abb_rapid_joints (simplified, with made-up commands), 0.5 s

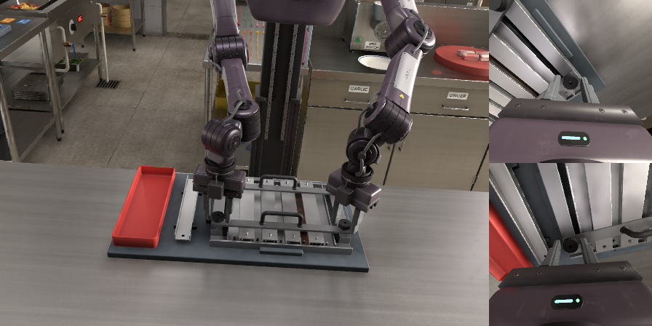R joints 31 -11 -3 52 47 -80 151, 578 -166 68, 0 0 -100, 17 99 0, 39. L joints 58 11 -69 36 -71 -28 -119, 577 134 68, 0 0 -100, 69 72 0, 39. Torso joints 906. Base. Camera 1433 -131 739, -85 2 -52, -2 100 7
T_ROB_R: MoveAbsJ [31.0,-10.6,-3.4,51.6,47.0,-80.2,151.5], v10, fine, tool0;
T_ROB_R: g_MoveTo 38.8;
T_ROB_L: MoveAbsJ [58.5,10.9,-68.9,36.3,-70.8,-28.3,-119.1], v10, fine, tool0;
T_ROB_L: g_MoveTo 39.2;
Set_torso [905.7];
Set_base [0.0,0.0,0.0];

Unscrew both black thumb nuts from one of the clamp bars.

T_ROB_R: MoveAbsJ [27.7,-7.1,-6.4,56.6,30.2,-83.8,127.5], v40, fine, tool0;
T_ROB_R: g_MoveTo 0.0;
T_ROB_L: MoveAbsJ [55.2,10.7,-59.5,36.5,-71.1,-36.7,-82.9], v80, fine, tool0;
T_ROB_L: g_MoveTo 0.2;
Set_base [-0.1,-0.1,0.0];
